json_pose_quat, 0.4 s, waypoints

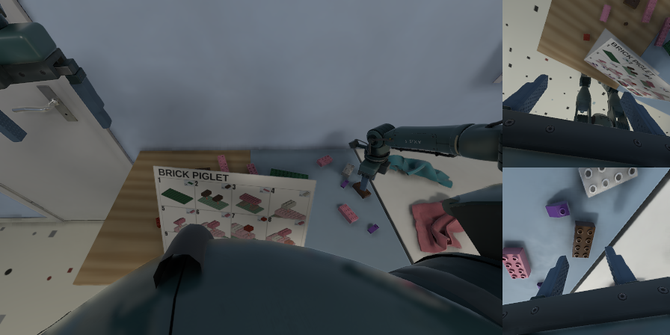R 394 -550 822, -17 -17 -97, 48 -88 7, 56. L 407 199 1224, 0 0 -100, 0 -100 0, 110. Base. Head -15 50. Camera 104 -20 1405, 62 -17 -77, -26 -97 0
{"right": {"position": [0.394, -0.550, 0.822], "rotation": [0.060, 0.963, 0.241, -0.104], "gripper": 0.056}, "left": {"position": [0.407, 0.199, 1.224], "rotation": [0.001, 1.000, 0.000, 0.000], "gripper": 0.110}, "base": [0.000, 0.000, 0.000], "head": [-0.264, 0.873]}

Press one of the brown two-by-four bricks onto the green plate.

{"right": {"position": [0.395, -0.551, 0.824], "rotation": [0.022, 0.987, 0.104, -0.120]}, "head": [-0.261, 0.870]}
